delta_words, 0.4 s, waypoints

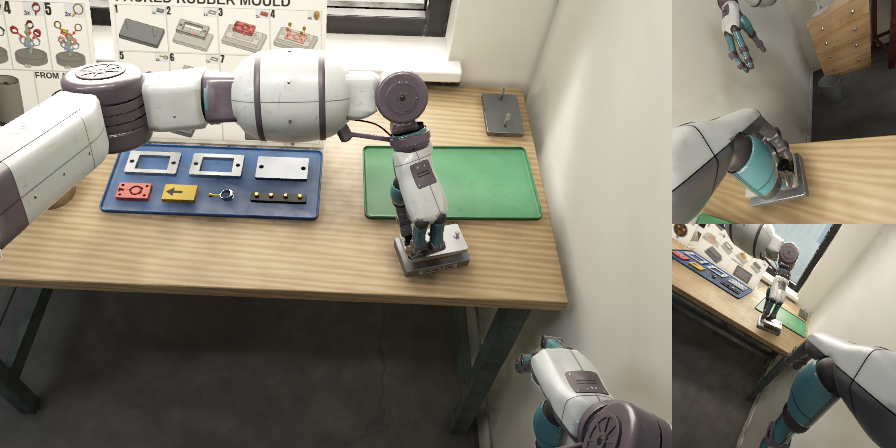R 253 740 264, 0 100 0, 10 0 100, 119, tips 21 -14 152, 30 130 154, 6 130 155. L 138 850 622, 0 100 0, -46 0 89, 15, tips 21 -42 152, 33 -77 154, 9 -77 154. Base. Camera 916, 1 79 61, 100 -1 0

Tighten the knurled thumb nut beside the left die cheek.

R right 0 tipaway 0t500500500i500500500m500500500 L right 2 up 1 near 2 cw 40 tipleft 1 close 14t501498499i500501499m500501499 B500500500
